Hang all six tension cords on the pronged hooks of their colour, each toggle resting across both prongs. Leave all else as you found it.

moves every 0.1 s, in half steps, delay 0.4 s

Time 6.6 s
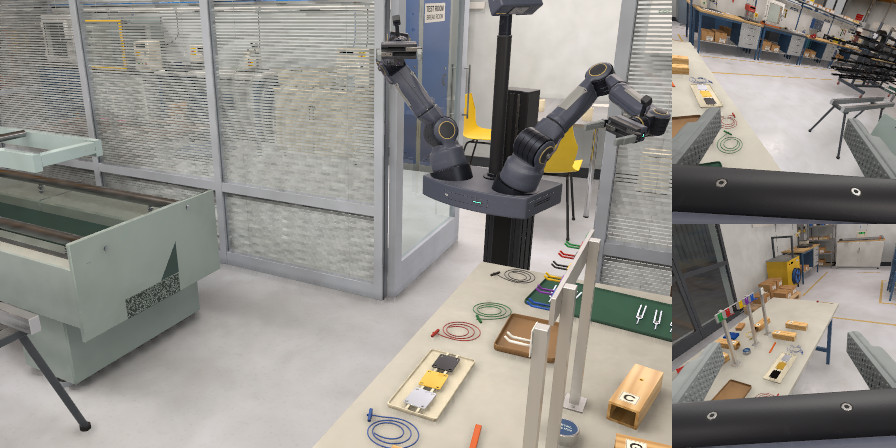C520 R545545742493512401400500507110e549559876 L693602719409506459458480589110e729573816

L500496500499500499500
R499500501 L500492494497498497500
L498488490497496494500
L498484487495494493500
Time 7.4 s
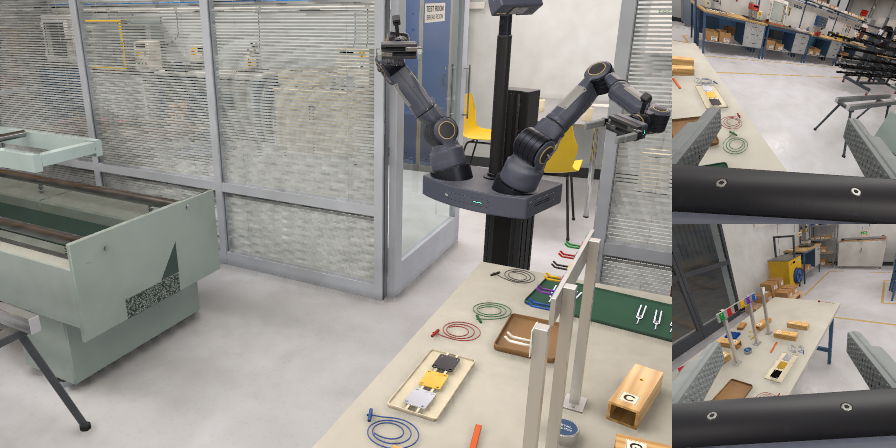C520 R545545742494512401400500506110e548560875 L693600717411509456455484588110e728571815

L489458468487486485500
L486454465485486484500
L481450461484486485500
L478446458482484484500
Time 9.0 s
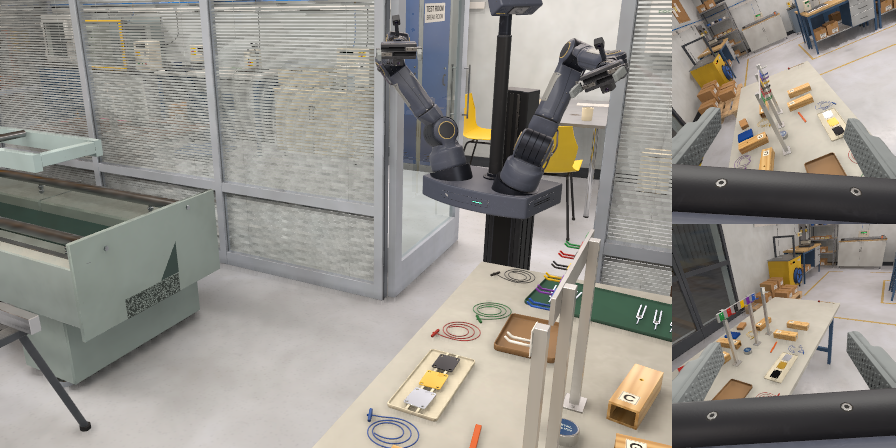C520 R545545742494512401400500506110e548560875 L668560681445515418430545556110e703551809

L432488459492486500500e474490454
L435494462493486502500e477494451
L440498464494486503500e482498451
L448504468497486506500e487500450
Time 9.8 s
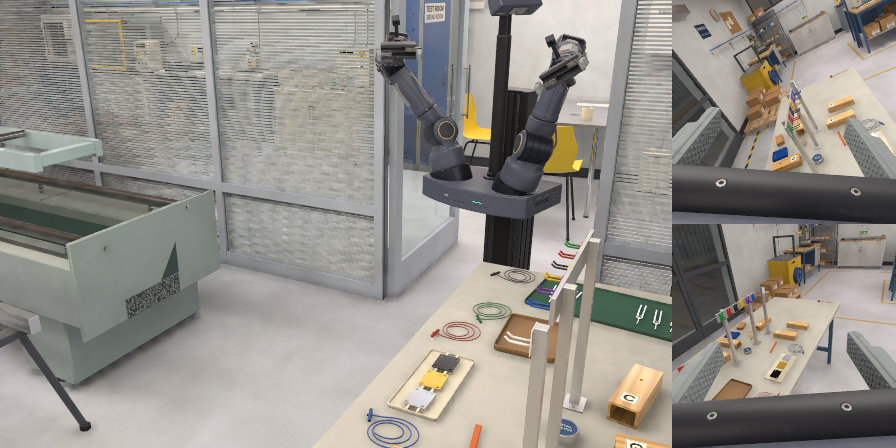C520 R545545742494512401400500506110e548560875 L638553661464505407423555533110e689546790

L489518485509482514500
L497520489509484514500
L505520491512482514500e515518457
L513518495513482515500e522522455
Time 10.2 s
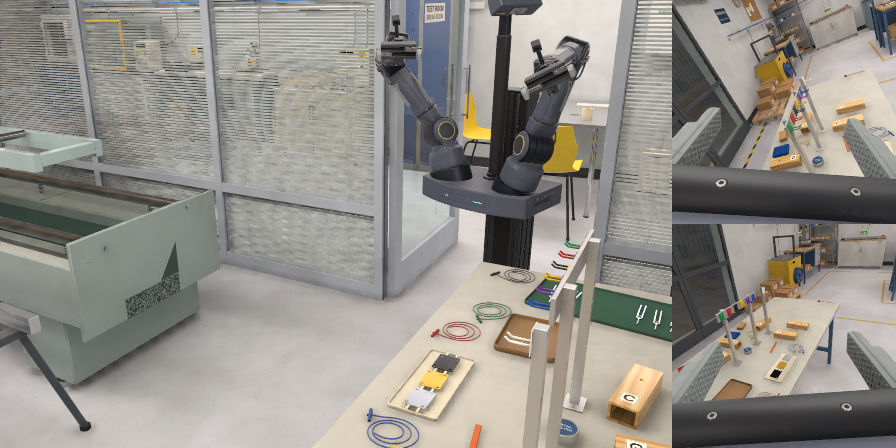C520 R545545742494512401400500506110e548560875 L630557655475506403416548525110e688547779

L525518496515480516500e527522459
L524514503515484516500e524520465
L527514509516484515500e527522468
L533514511516484515500e527524471
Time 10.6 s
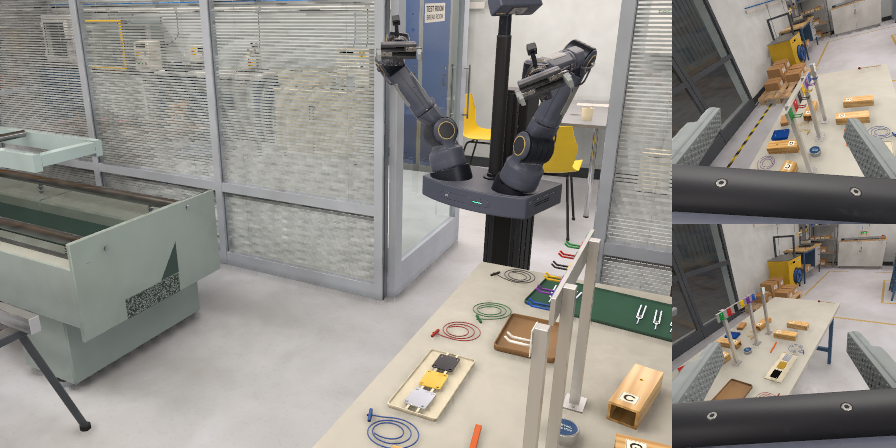C520 R545545742494512401400500506110e548560875 L630561652487512402409537517110e689550769

L535512513516484515500e527524473
L537508515518484513500e527524476
L539508517518486513500e528522482
L540506518516488512500e526520486
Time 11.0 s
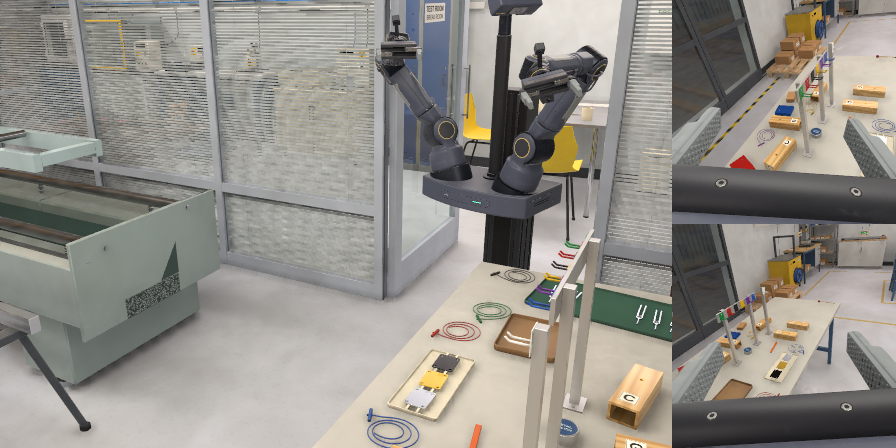C520 R545545742494512401400500506110e548560875 L636565652498523403403524508110e695554762

L539504520515488514500e526520489
L535504521513490512500e524518492
L535502521513492509500e521516495
L532500521512492508500e518514495
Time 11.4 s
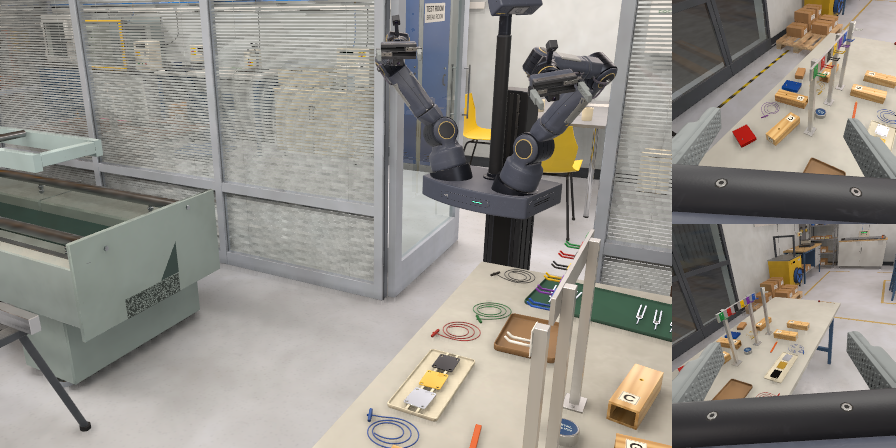C520 R545545742494513401400500506110e548560875 L644568655505535407401513500110e701559757

L528500520510492507500e514512497
L526500519509494505500e514510499
L523498516506496505500e513508501
L518498513506496505500e510506498
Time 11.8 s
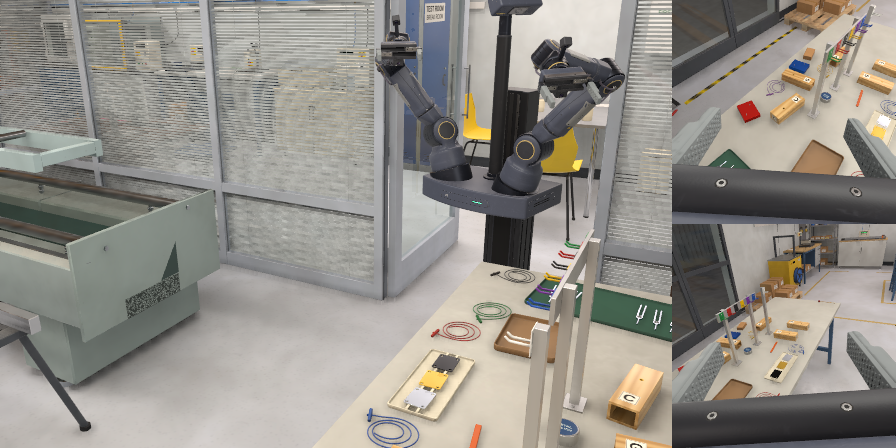C520 R545545742494512401400500506110e548560875 L651569659508545411400505494110e707563755

L513500512506496503500
L509498511503498503500
hold
hold
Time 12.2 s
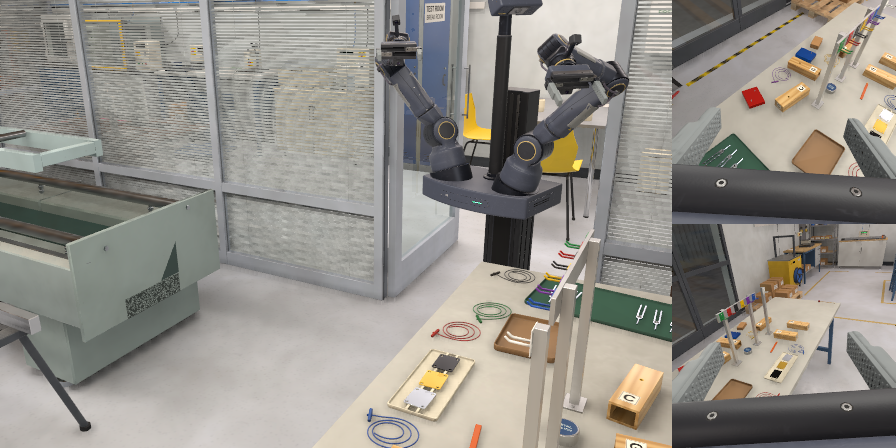C520 R545545742494512401400500506110e548560875 L657569662509551414401501490110e711566755

hold
hold
hold
L503496506
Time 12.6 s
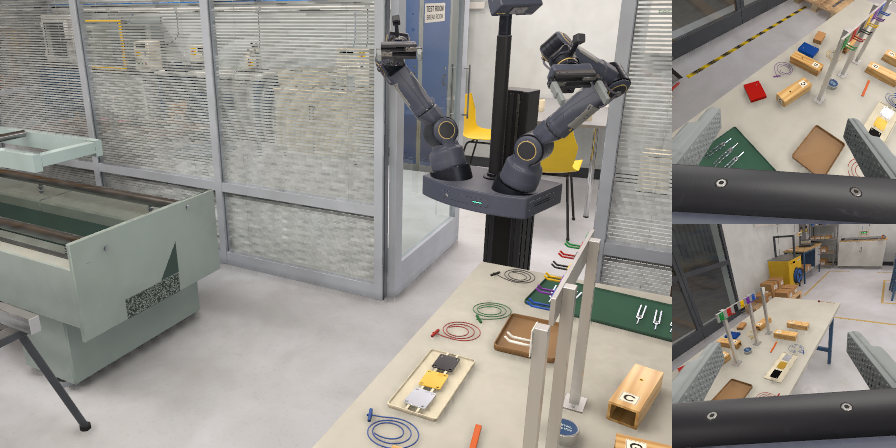C520 R545545742494513401400500506110e548560875 L658569664509553416401500489110e712567755

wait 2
L500498503
hold
R502498504500500500460 L500498506500500500460
R495512512503504500460 L489508512501506499460
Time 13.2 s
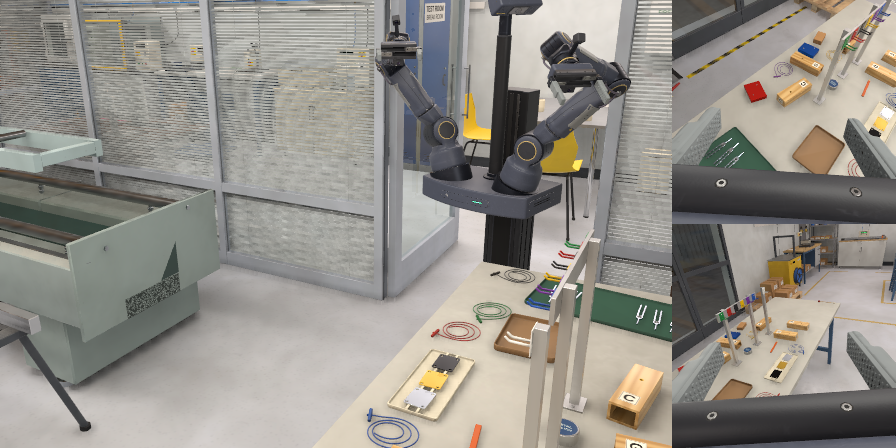C520 R545545742494513401400500506110e548560875 L658569664510553416401500489110e712567755

R484534523508508497460 L470528521504514498460
R473558535513510495500 L448546533506524497500
R466574542517514494500 L430560544508530497460
R462584550521516492460 L421568547510534495470
R464588551521516492472 L421568547510536495500
R461588551521516492500 L423570549510536495500
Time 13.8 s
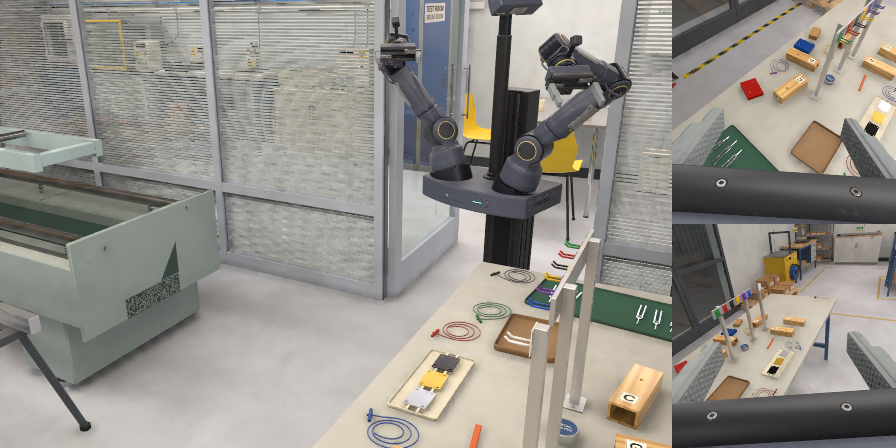C520 R543548744492515402400501509110e550559878 L655572666506554416400501493097e713568755

R461588551521516492500e533488520 L423570551511534497500
R462586550521516492500e525492517 L424568550510534498500
R463588553521518492500e513498515 L423570551510536498500
R463586553521518492500e512498511 L424568550510536495500
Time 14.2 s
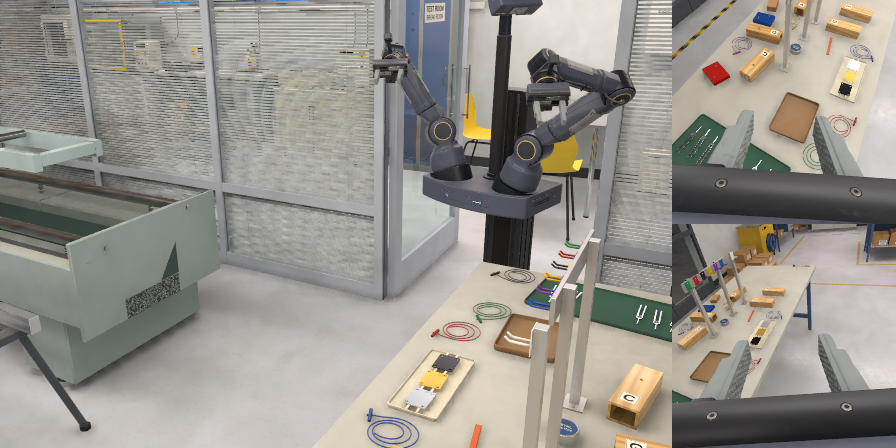C520 R536566753482529406402504520053e556557886 L639586675488559421402504518053e716573750

R464586551521516492500e514494505 L426568551510534495500
R464588554522516493500 L424570553510536495500
R464586554522516493500 L426568551508536497500
R465584552521516492500 L429566551510534498500
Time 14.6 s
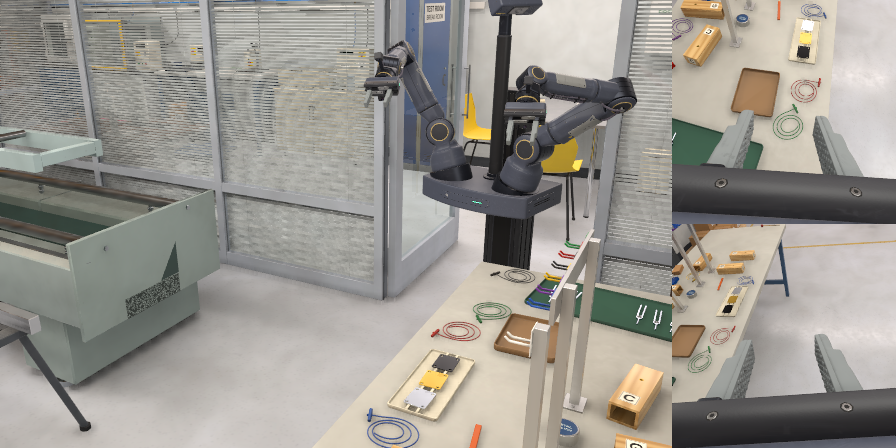C520 R526588765472546416406506535053e561555891 L620604687468566432411504546053e713578742

R465584552521516492500 L430564550510532498500
R464586554520516494500 L440556545508528497500
R467580551520516494500 L456542533506522497500
R474566544517514494500 L475522521504514498500
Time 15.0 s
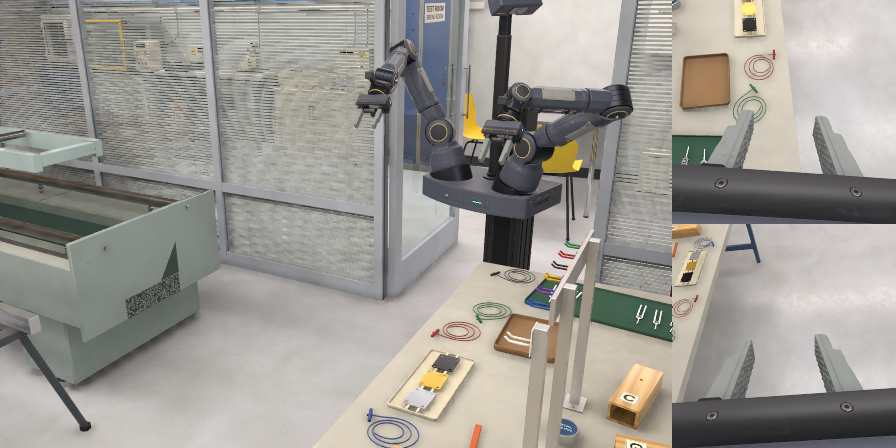C520 R518605775466559427411504545053e563554891 L605617696456571446425503566053e708581736

R482548532513510495500 L492508509
R491528519507506498500
R498510509
hold
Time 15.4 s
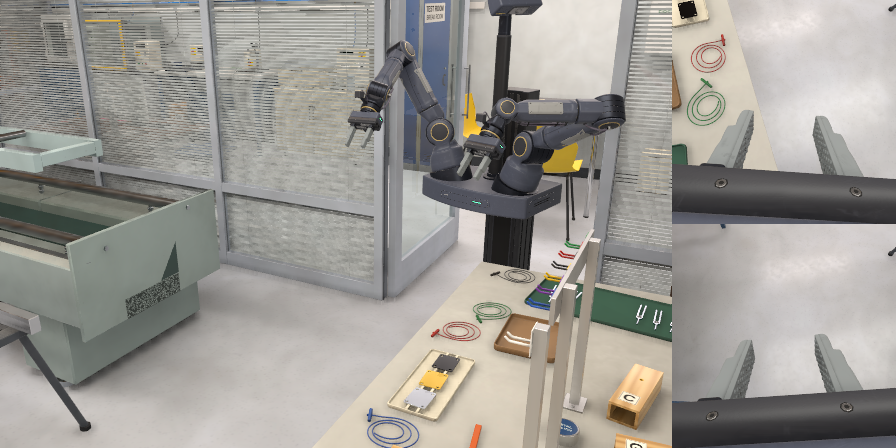C520 R510624786462571441417502556053e560555889 L592630705448575460440501580053e701587728

hold
hold
hold
R503496503 L501498501
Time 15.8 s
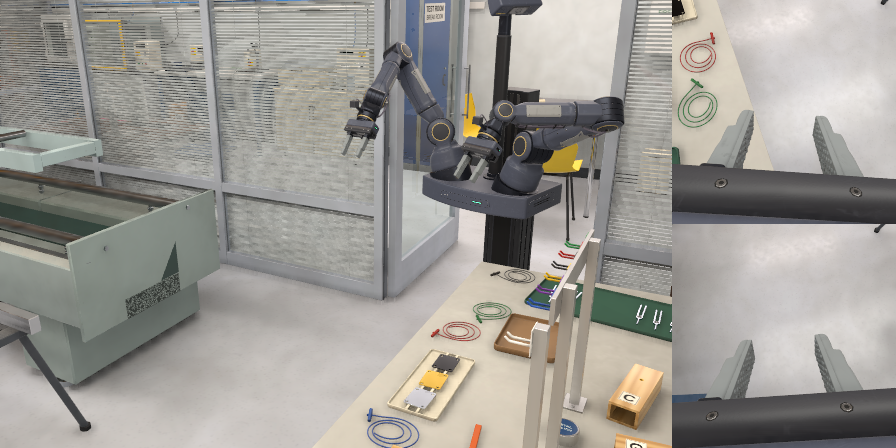C520 R508631790460575448420500560053e557557888 L591631706447576462442500581053e700588727

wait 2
R500498503 L501498501
B501499502
B502496507
B503491514
B505487521
